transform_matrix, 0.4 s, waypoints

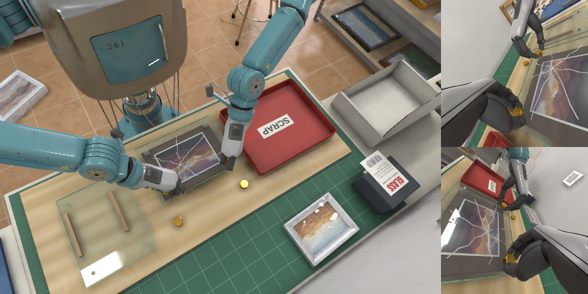R 527 -99 67, 0 -1 -100, 59 81 -1, 17, tips 16 31 124, 24 63 126, 7 63 125. L 527 91 64, -1 1 -100, -79 61 1, 16, tips 16 -31 124, 24 -60 126, 7 -63 125. Base. Camera 770 -130 768, -35 28 -89, 51 86 6
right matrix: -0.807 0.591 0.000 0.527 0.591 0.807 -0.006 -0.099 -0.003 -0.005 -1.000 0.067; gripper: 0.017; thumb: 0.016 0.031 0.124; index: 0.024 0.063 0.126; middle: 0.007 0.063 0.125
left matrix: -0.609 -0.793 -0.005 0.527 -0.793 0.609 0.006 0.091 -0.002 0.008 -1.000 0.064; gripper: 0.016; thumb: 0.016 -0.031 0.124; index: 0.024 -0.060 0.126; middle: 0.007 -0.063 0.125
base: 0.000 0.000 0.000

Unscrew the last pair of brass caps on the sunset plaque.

right matrix: -0.999 0.046 -0.002 0.528 0.046 0.999 -0.009 -0.099 0.002 -0.009 -1.000 0.067; gripper: 0.003; thumb: 0.016 0.045 0.120; index: 0.022 0.055 0.123; middle: 0.006 0.056 0.122
left matrix: -0.014 -1.000 -0.004 0.527 -1.000 0.014 0.006 0.091 -0.006 0.004 -1.000 0.065; gripper: 0.001; thumb: 0.019 -0.047 0.119; index: 0.022 -0.050 0.123; middle: 0.006 -0.056 0.122
